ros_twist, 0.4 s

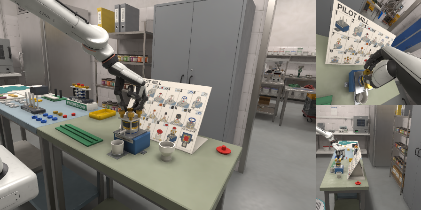R 545 -118 166, -1 0 -100, 85 -53 0, 23, tips 17 45 176, 34 87 178, 8 91 178, -14 60 80, -31 59 72. Base. Camera 3 -630 371, 80 55 -25, 57 -82 5

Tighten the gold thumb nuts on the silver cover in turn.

twist: {linear: {x: -0.001, y: 0.000, z: 0.001}, angular: {x: 0.00, y: 0.00, z: 0.71}}
gripper: {position: 0.024}
thumb: {thumb_x: 0.006, thumb_y: -0.003, thumb_z: 0.001}
index: {index_x: -0.001, index_y: 0.003, index_z: 0.000}
middle: {middle_x: 0.000, middle_y: -0.003, middle_z: 0.000}
ring: {ring_x: 0.001, ring_y: -0.005, ring_z: 0.022}
little: {little_x: 0.000, little_y: -0.005, little_z: 0.021}
cmd_vel: {linear: {x: 0.000, y: 0.000}, angular: {z: 0.000}}
